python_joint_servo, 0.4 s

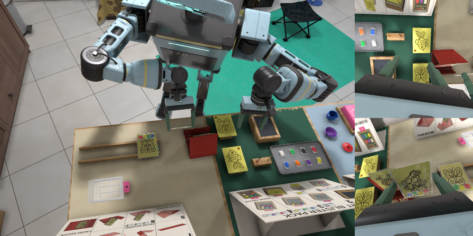R joints 127 14 -103 127 -140 82 100, 456 39 111, 68 27 -68, 38 -93 1, 93. L joints 102 65 -51 134 -97 107 70, 426 303 181, 30 5 -95, 14 -99 -1, 74. Torso joints 362. Base. Camera 946 73 969, -52 -6 -85, -21 98 6
right.servo_j([2.210, 0.244, -1.803, 2.218, -2.444, 1.432, 1.738])
right.gripper.move(0.093)
left.servo_j([1.786, 1.140, -0.890, 2.337, -1.701, 1.863, 1.225])
left.gripper.move(0.074)
torso.move(0.362)
base.move(0.000, 0.000, 0.000)

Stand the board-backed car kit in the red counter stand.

right.servo_j([2.181, -0.041, -1.867, 2.157, -2.677, 1.632, 1.934])
right.gripper.move(0.080)
left.servo_j([1.786, 1.139, -0.890, 2.337, -1.702, 1.863, 1.226])
